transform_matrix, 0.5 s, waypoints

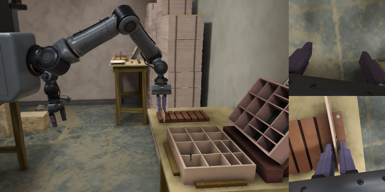R 317 -649 899, -24 -7 -97, -31 95 0, 16. L 390 -5 747, 1 -14 -99, -100 -1 -1, 94. Base. Camera -871 -855 1291, 94 23 -26, 24 -97 -1
right matrix: -0.920 -0.312 -0.238 0.317 -0.303 0.950 -0.074 -0.649 0.249 0.004 -0.968 0.899; gripper: 0.016
left matrix: 0.009 -1.000 0.010 0.390 -0.990 -0.011 -0.144 -0.005 0.144 -0.009 -0.990 0.747; gripper: 0.094
base: 0.000 0.000 0.000

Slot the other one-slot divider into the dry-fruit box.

right matrix: -0.922 -0.308 -0.235 0.317 -0.300 0.951 -0.072 -0.649 0.246 0.004 -0.969 0.898; gripper: 0.000
left matrix: 0.009 -1.000 0.010 0.390 -0.989 -0.011 -0.144 -0.005 0.144 -0.009 -0.989 0.747
